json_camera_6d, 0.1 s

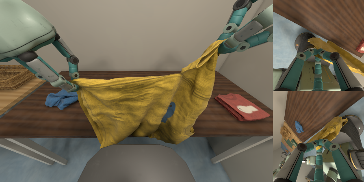R 162 -87 163, -45 46 76, 21 89 -41, 0, tips 0 -4 147, 6 3 149, -7 8 148. L -155 -19 221, 20 60 77, 47 -75 46, 0, tips 0 5 148, 6 -7 148, -9 -7 148. Base. Head 0 40. Camera 1293, 0 -76 -65
{"right": {"position": [0.162, -0.087, 0.163], "rotation": [0.869, 0.029, 0.494, 0.206, 0.886, -0.415], "gripper": 0.000, "thumb": [0.000, -0.004, 0.147], "index": [0.006, 0.003, 0.149], "middle": [-0.007, 0.008, 0.148]}, "left": {"position": [-0.155, -0.019, 0.221], "rotation": [-0.859, -0.271, 0.435, 0.471, -0.751, 0.462], "gripper": 0.000, "thumb": [0.000, 0.005, 0.148], "index": [0.006, -0.007, 0.148], "middle": [-0.009, -0.007, 0.148]}, "base": [0.000, 0.000, 0.000], "head": [0.000, 0.699]}

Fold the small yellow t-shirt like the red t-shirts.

{"right": {"position": [0.162, -0.087, 0.163], "rotation": [0.869, 0.030, 0.494, 0.206, 0.886, -0.415], "gripper": 0.053, "thumb": [0.000, 0.028, 0.121], "index": [-0.034, -0.019, 0.106], "middle": [0.032, -0.018, 0.107]}, "left": {"position": [-0.155, -0.019, 0.221], "rotation": [-0.858, -0.271, 0.435, 0.472, -0.751, 0.462], "gripper": 0.052, "thumb": [0.000, -0.029, 0.121], "index": [-0.031, 0.018, 0.108], "middle": [0.032, 0.018, 0.107]}, "base": [0.000, 0.000, 0.000], "head": [0.000, 0.699]}
